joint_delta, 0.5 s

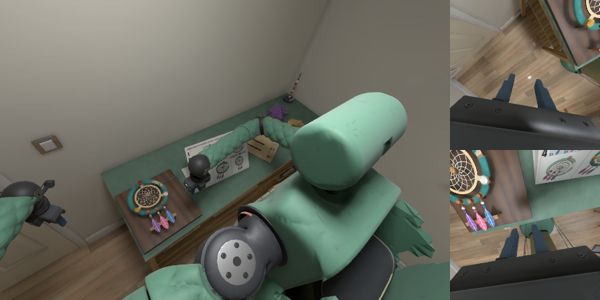R joints 59 23 -88 130 60 -100 104, 432 78 241, 0 0 -100, 0 -100 0, 28. L joints 100 87 -117 114 83 -73 -21, 585 595 286, 0 0 -100, -75 -66 0, 42. Torso joints 920. Base. Camera 62 371 1130, 42 -49 -76, -61 -78 16

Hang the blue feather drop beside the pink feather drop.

R500518502527507493509500 L499500500499500501499500 B500500500
